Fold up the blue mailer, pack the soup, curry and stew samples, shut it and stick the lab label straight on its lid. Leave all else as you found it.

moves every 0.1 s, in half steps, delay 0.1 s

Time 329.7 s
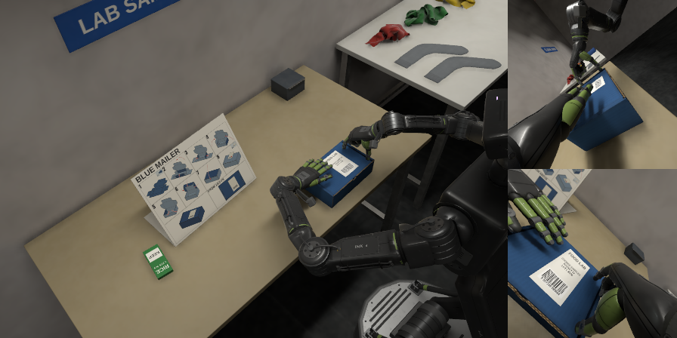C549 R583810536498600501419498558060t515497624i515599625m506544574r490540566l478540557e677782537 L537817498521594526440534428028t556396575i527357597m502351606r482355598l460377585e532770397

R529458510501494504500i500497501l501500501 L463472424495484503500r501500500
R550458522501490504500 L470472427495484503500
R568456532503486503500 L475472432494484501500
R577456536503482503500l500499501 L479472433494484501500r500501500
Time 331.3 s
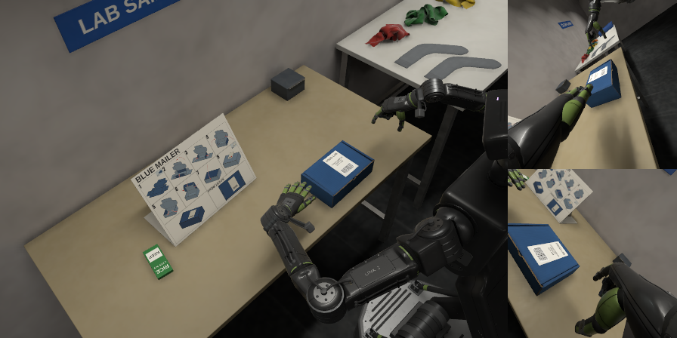C549 R611789549492600504408491539057t515498624i515596626m506543575r490540566l479539559e709768541 L522804463510597523460525412030t556396575i527356597m504347602r483356597l460377585e535756364

R504498499
hold
hold
hold
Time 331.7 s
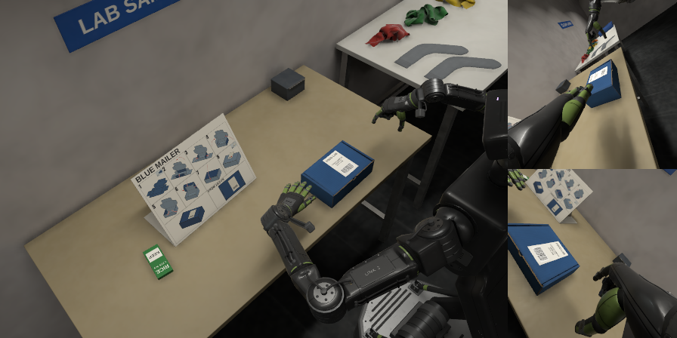C549 R612789549492600504408491539057t515498624i515596626m506543575r490540566l479539559e710768541 L522804463510597523460525412030t556396575i527356597m504347602r483356597l460377585e535756364

hold
hold
hold
hold
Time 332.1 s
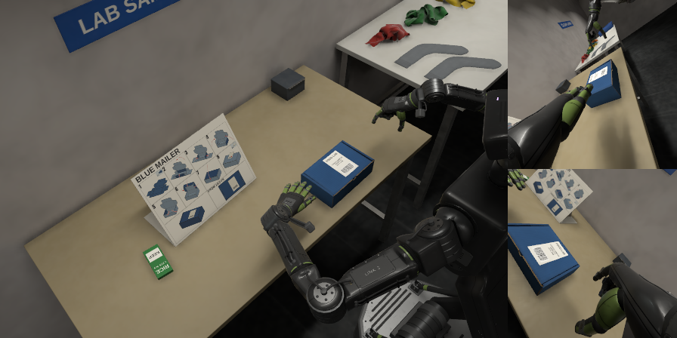C549 R612789549492600504408491539057t515498624i515596626m506543575r490540566l479539559e710768541 L522804463510597523460525412030t556396575i527356597m504347602r483356597l460377585e535756364

done
